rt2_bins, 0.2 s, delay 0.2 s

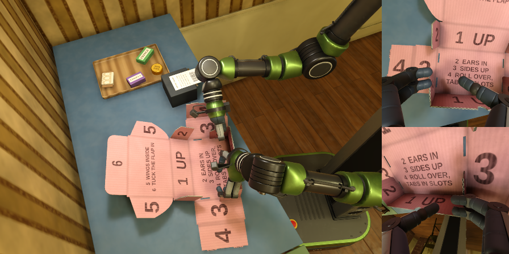R 504 -73 75, -19 30 -93, -5 -95 -30, 20, tips 0 -19 129, 12 18 131, -12 18 131. L 537 98 98, 39 1 -92, 2 -100 0, 44, tips 0 31 129, 12 -30 131, -12 -30 131. Base. Camera 624 395 921, -2 -52 -86, -100 8 -3

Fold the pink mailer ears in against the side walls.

0 128 128 128 128 128 128 207 128 128 128 128 128 128 128 128 128 128 128 128 128 128 128 166 128 128 128 128 128 128 128 128 128 128 128 128
